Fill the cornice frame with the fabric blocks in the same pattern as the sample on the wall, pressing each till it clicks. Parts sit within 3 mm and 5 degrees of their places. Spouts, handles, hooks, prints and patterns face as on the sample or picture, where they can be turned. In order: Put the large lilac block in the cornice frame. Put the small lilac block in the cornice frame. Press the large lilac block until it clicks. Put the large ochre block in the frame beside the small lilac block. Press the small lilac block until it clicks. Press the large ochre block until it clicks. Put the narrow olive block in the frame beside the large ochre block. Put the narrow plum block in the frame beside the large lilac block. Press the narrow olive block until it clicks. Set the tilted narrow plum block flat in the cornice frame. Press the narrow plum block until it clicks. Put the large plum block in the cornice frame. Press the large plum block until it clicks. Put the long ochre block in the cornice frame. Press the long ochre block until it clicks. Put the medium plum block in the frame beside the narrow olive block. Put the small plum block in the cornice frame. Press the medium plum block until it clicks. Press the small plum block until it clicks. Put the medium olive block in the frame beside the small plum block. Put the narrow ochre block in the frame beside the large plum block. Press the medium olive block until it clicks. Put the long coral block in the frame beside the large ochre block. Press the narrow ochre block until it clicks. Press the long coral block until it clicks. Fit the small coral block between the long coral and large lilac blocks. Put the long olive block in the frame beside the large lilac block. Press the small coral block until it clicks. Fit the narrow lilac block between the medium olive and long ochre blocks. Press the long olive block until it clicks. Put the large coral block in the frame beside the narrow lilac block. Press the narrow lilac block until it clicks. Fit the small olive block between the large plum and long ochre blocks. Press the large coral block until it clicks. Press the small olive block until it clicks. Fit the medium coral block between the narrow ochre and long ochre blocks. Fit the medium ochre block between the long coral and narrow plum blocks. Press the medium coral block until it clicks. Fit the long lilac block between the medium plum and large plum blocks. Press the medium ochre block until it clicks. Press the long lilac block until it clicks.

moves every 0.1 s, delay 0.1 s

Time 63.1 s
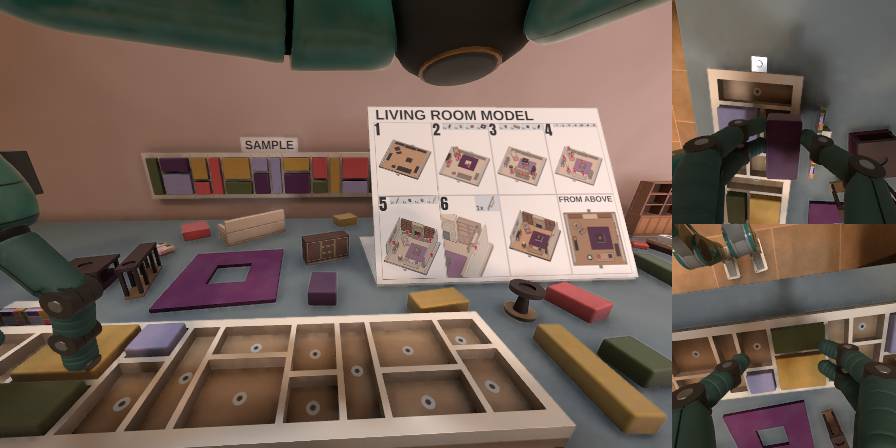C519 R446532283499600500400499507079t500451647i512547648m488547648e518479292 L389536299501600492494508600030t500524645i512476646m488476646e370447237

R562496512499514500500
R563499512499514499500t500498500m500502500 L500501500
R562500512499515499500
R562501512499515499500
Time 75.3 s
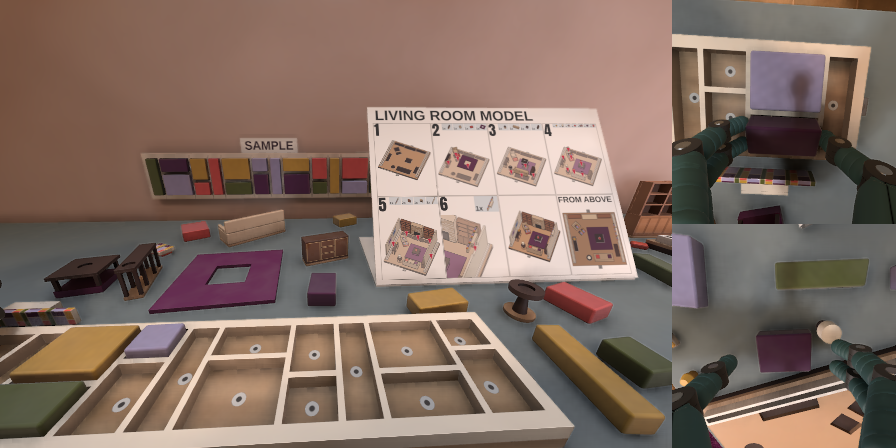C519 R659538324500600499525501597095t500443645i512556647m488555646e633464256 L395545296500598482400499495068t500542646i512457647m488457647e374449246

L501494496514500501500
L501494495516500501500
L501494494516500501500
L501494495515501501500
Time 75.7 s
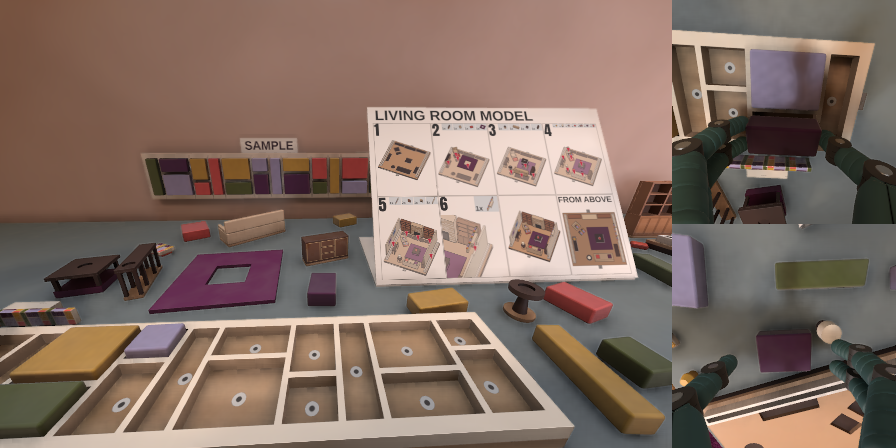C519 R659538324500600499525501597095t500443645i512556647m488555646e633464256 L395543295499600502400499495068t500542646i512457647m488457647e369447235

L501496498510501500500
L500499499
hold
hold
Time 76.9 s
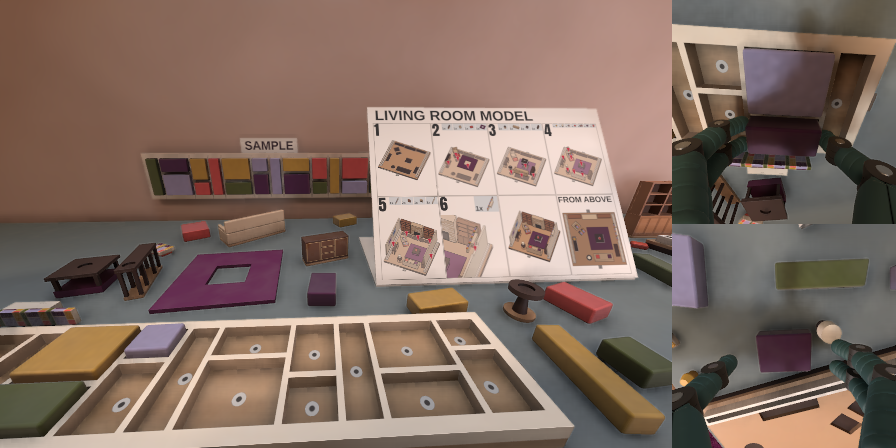C519 R659538324500600499525501597095t500443645i512556647m488555646e633464256 L395545295499599515400500495068t500542646i512457647m488457647e367448229

hold
hold
L500501500t500488498i500510499m500511499
Lt500496500i500503500m500504500
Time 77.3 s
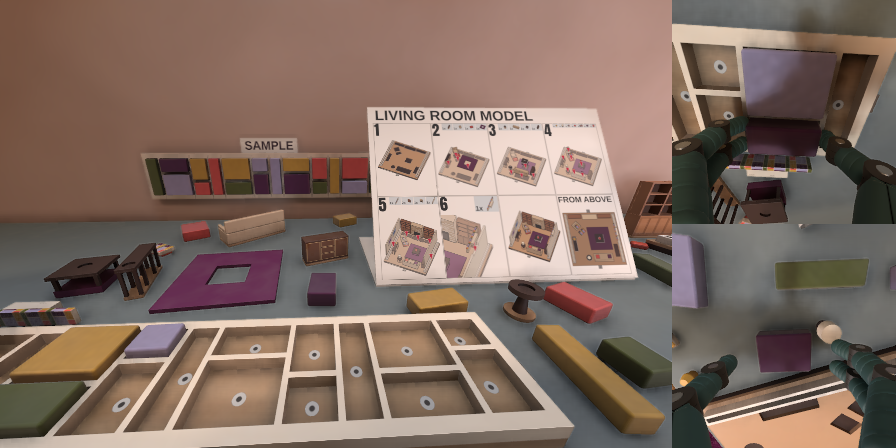C519 R659538324500600499525501597095t500443645i512556647m488555646e633464256 L395546294499599515400500495068t500542646i512457647m488457647e367448229

L500500500t500501500i500499500m500499500
L499498500t500502500i500497500m500498500
L499492500497500500500t500503500i500496500m500496500
L500487501493500500500t500503500i500496500m500496500
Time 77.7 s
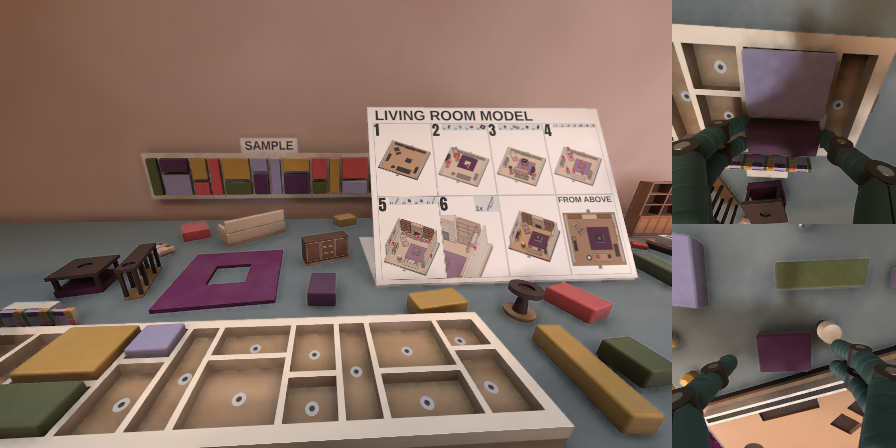C519 R659538324500600499525501597095t500443645i512556647m488555646e633464256 L395546294499599515400500495071t500544646i512456647m488456647e367448229

L501490505490500500500t500504500i500498500
L500497507489500500500m500499500
L500500505493500499500
hold
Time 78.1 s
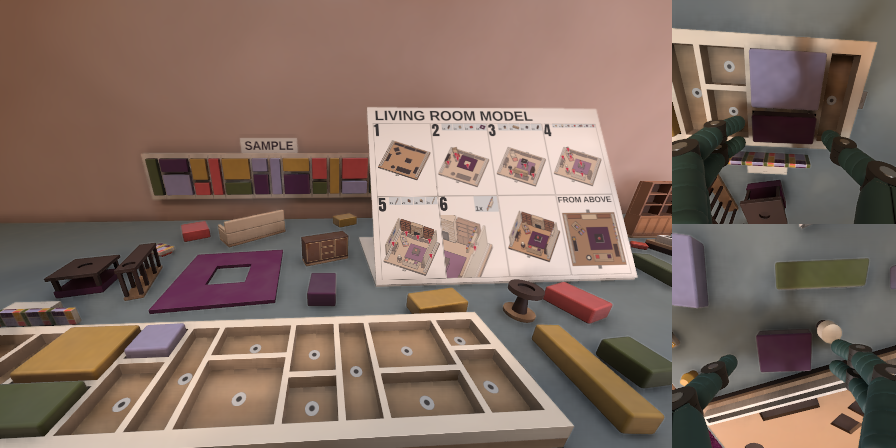C519 R659538324500600499525501597095t500443645i512556647m488555646e633464256 L395542296499600502400499495078t500548646i512453647m488452647e369447235

L500500499499500500500
hold
hold
hold
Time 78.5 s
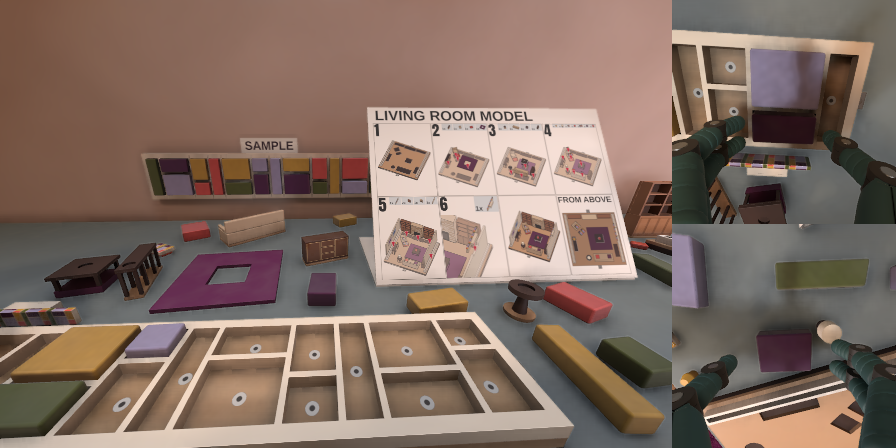C519 R659538324500600499525501597095t500443645i512556647m488555646e633464256 L395542296500600499400500495079t500549646i512453647m488452647e370448236

hold
L500501500t500491500i500508500m500508500
Lt500487500i500512500m500512500
L500502500i500512500m500512500
Lt500489500i500511500m500512500e501498502
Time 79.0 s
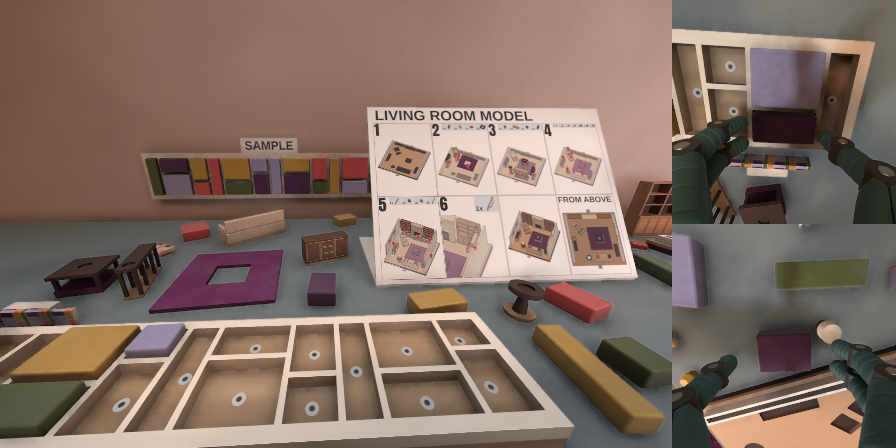C519 R659538324500600499525501597095t500443645i512556647m488555646e633464256 L395543296500600499400500495067t500542646i512458647m488458647e370448236

L500502500t500496499i500503499m500503499
L500502500t500498500i500503500m500503500
L500506500t500497499i500503499m500503499
L500510500t500491498i500508499m500508499
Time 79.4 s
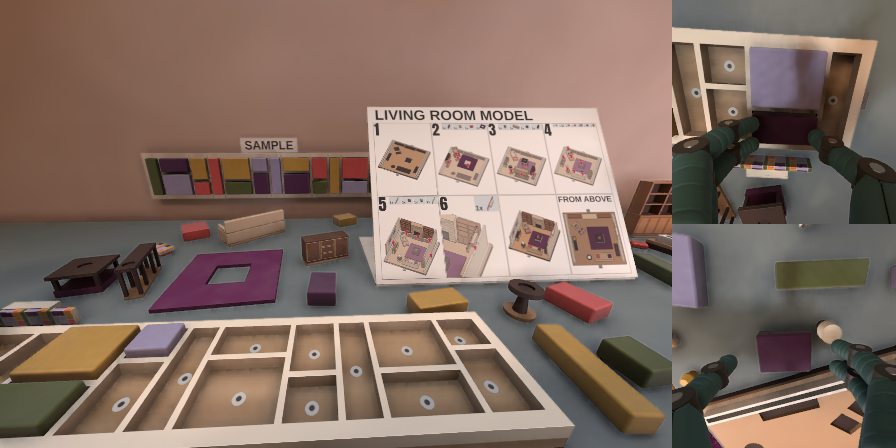C519 R659538324500600499525501597095t500443645i512556647m488555646e633464256 L395543296500600499400500495050t500533645i512467646m488467646e370447237

L499513500t500486497i500511498m500511498
L499515499t500490499i500506500m500506500
Lt500494499i500502501m500501501
hold
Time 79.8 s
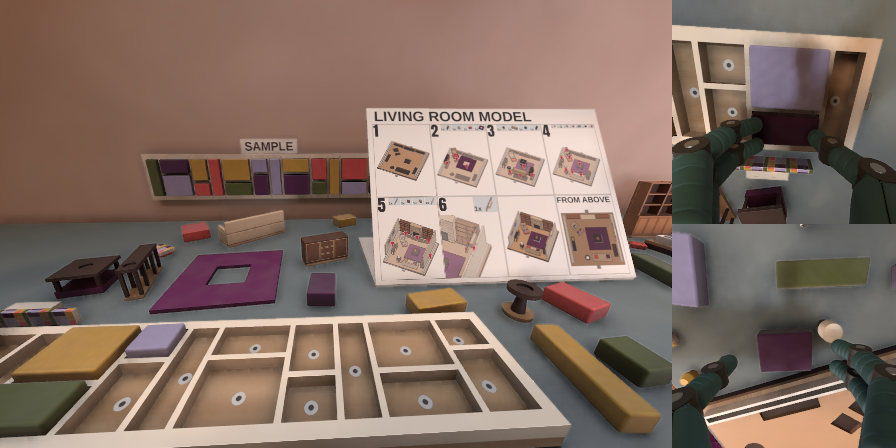C519 R659539324500600499525501597095t500443645i512556647m488555646e633464257 L395545297500600500400500495044t500533645i512471645m488472645e370448238

R499499502
L499514499
R500498502 L499511500
R505498502501500500500 L501494500500502501500t500498500i500497502m500495502
R509498502 L504475502500505500500t500505501i500490502m500489502
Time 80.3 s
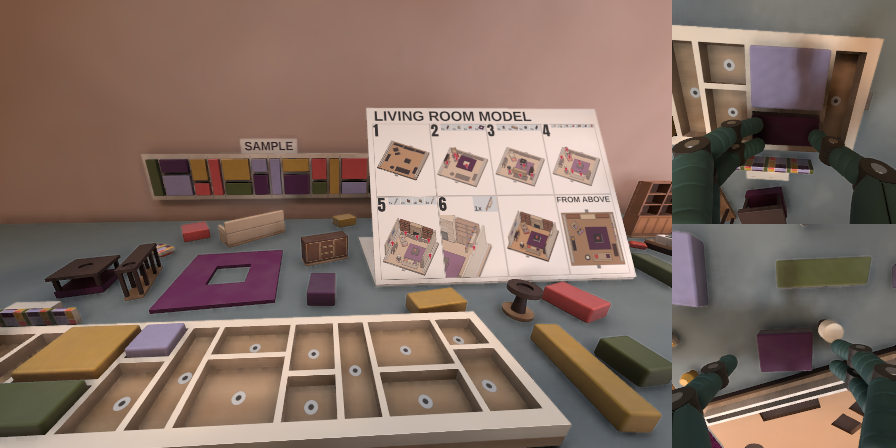C519 R659539324500600499525501597095t500443645i512556647m488555646e633464257 L395544296500600500400500495045t500534645i512471644m488473645e370448238

R507497501501499500500 L516465507500512500500t500512501i500487501m500486501
L529470511500519501500i500489500m500488500e508487513
L540483516500525501500i500493500e515490527
L545492519500527500500
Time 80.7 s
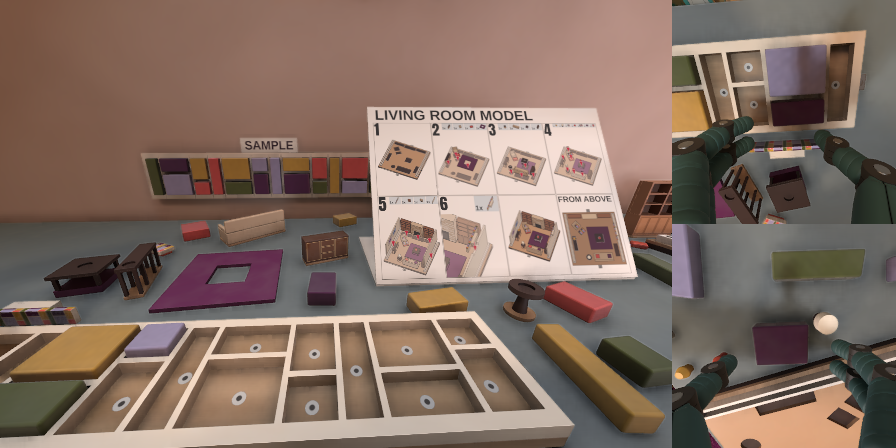C519 R662538324500600501524499597095t500443645i512556647m488555646e633464257 L402533299500600500401500512064t500541646i512460647m488460647e371444238

L542498517499524500500
L536497515500521500500
R500500499 L529500511500516500500
L522501509500512500500
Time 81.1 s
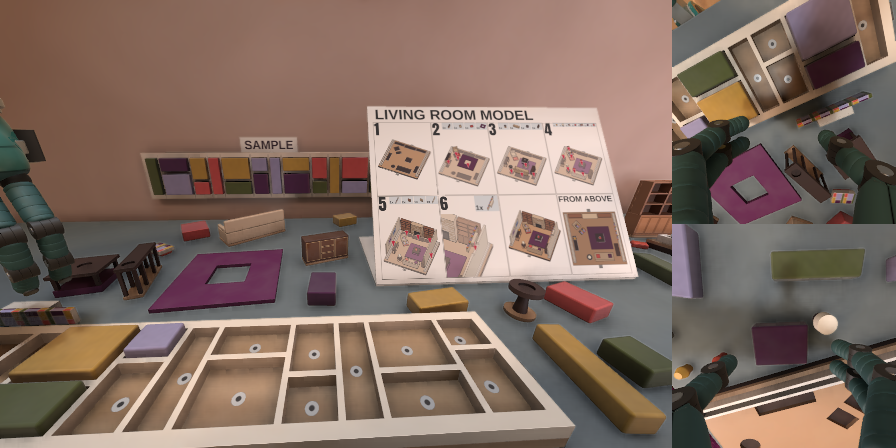C519 R662538324500600501525499597095t500443645i512556647m488555646e633464256 L419530306499600499412500547070t500544646i512457647m488457646e379443251

L512501505500507499500
hold
hold
hold
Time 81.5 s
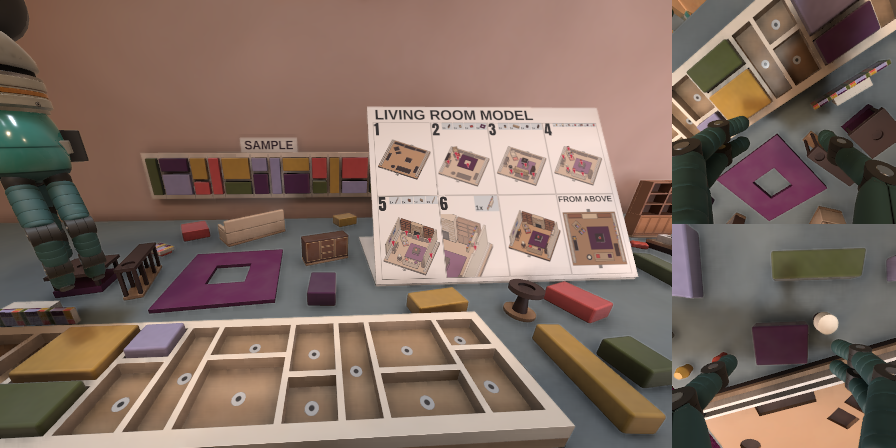C519 R662538324500600501525499597095t500443645i512556647m488555646e633464256 L425531308500600499418500557070t500544646i512457647m488457646e382443255

R501513499500501500500t500505500i500497500m500495500 L500500500
R501525498499501500500t500506500i500496500m500494500
R500526498499501500500i500496500
R500520499i500496500m500494500
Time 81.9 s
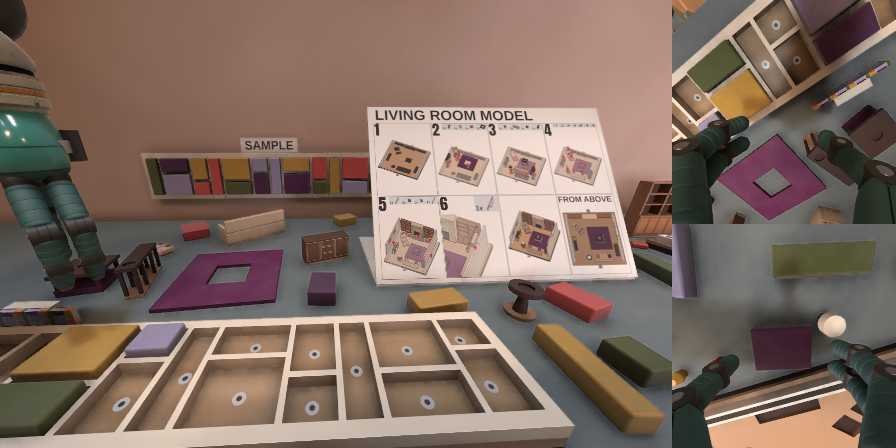C519 R662541323500600500525500597091t500445645i512554647m488553646e633467257 L425531308500600499418501557070t500544646i512457647m488457646e382443255

R500512499i500495500m500494500
R500506500t500501500m500494500
Rt500503500i500495500m500494500
Rt500504500i500495500m500495500
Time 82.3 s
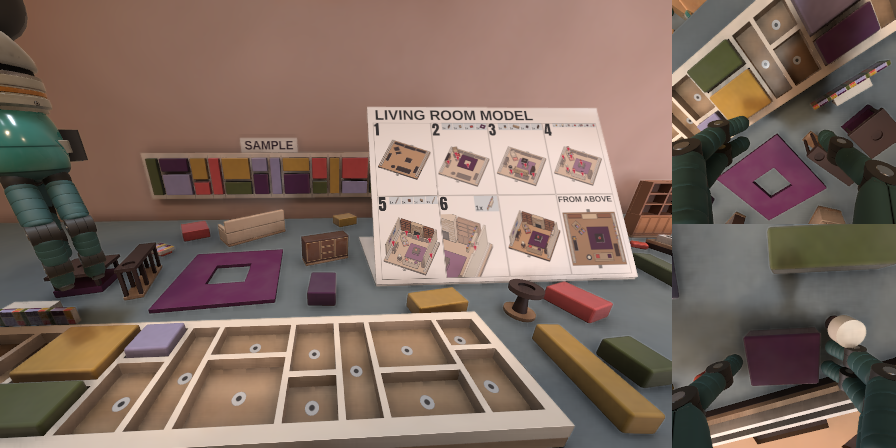C519 R662549323500600500526500597081t500449645i512549647m488545646e633470258 L425531308500600499418501557070t500544646i512457647m488457646e382443255

Rt500504500i500495500m500495500
Rt500504500i500495500m500495500
Ri500495500m500495500
Rt500499500i500495500m500500501
Ri500495500
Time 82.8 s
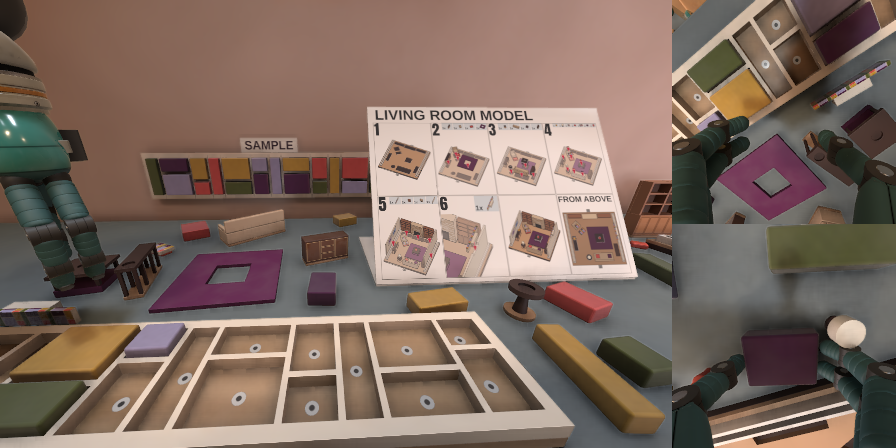C519 R662549323500600500526500597072t500453645i512543647m488540646e633470258 L425531308500600499418501557070t500544646i512457647m488457646e382443255

Ri500495500
Ri500495500m500500499
Rt500502500i500499500m500499499
Rt500509500i500496500m500495499
Rt500515499i500491499m500491499
Rt500518499i500487499m500488499
Ri500487498
